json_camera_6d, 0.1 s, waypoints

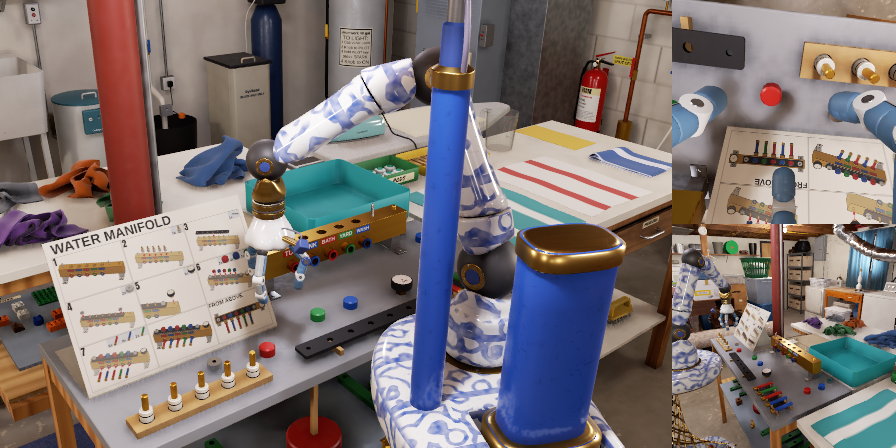R -122 117 1348, -1 91 41, -97 9 -22, 72, tips 0 -50 147, 36 20 147, -36 20 147. Base. Camera 856, 2 -91 -41
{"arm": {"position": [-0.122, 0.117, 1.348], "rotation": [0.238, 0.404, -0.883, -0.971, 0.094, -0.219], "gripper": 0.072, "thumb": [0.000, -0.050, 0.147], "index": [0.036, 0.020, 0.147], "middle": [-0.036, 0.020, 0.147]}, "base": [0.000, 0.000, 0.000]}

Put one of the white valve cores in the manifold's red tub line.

{"arm": {"position": [-0.148, 0.175, 1.351], "rotation": [0.239, 0.406, -0.882, -0.971, 0.085, -0.224], "gripper": 0.044, "thumb": [0.000, -0.035, 0.146], "index": [0.022, 0.013, 0.146], "middle": [-0.022, 0.013, 0.146]}, "base": [0.001, 0.000, 0.000]}
